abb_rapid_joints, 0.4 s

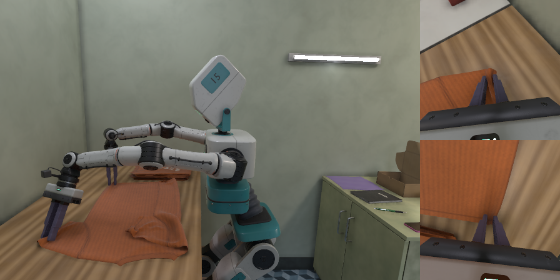R joints 102 10 -112 41 -68 86 -70, 627 -153 14, 1 0 -100, 99 14 1, 17. L joints 105 20 -126 46 -87 77 -90, 678 368 18, 20 43 -88, 91 -41 1, 19. Torso joints 202. Base. Camera 195 1207 518, -6 -98 -19, -100 5 3
T_ROB_R: MoveAbsJ [102.0,10.2,-111.7,41.5,-67.8,86.1,-69.8], vmax, fine, tool0;
T_ROB_R: g_MoveTo 17.0;
T_ROB_L: MoveAbsJ [104.7,20.3,-125.6,45.7,-87.2,77.2,-90.1], vmax, fine, tool0;
T_ROB_L: g_MoveTo 19.0;
Set_torso [202.4];
Set_base [0.0,0.0,0.0];

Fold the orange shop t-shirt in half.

T_ROB_R: MoveAbsJ [101.7,10.2,-111.8,41.5,-67.8,86.2,-69.8], vmax, fine, tool0;
T_ROB_R: g_MoveTo 8.0;
T_ROB_L: MoveAbsJ [104.2,20.0,-125.6,44.8,-87.0,77.6,-90.9], vmax, fine, tool0;
T_ROB_L: g_MoveTo 7.3;
